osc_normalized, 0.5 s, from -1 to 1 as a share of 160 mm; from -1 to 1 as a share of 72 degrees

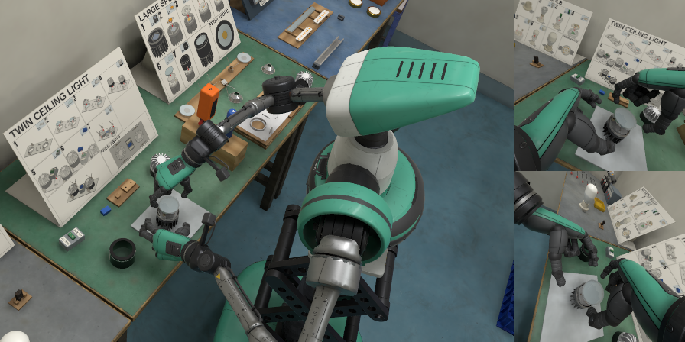R 447 87 104, -1 1 -100, 70 71 0, 43, tips 15 7 118, 15 87 119, 7 43 74, -10 41 66, -21 39 60. L 431 147 82, 28 -77 -58, -94 -34 -1, 80, tips 15 1 124, 24 -94 126, 7 -94 125, -10 -40 66, -21 -39 59. Base. Camera 208 972 1384, 3 -64 -77, -95 -26 18

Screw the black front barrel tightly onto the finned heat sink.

[0.000, 0.000, 0.151, 0.000, 0.000, 0.000, 0.11, 0.000, 0.000, 0.000, 0.000, 0.000, 0.000, 0.000, 0.000, 0.000, 0.000, 0.000, 0.000, 0.000, 0.000, 0.000, 0.000, 0.000, 0.000, 0.000, 0.000, 0.000, -0.66, 0.000, 0.000, 0.000, 0.000, 0.000, 0.000, 0.000, 0.000, 0.000, 0.000, 0.000, 0.000, 0.000, 0.000, 0.000, 0.000, 0.000, 0.000]
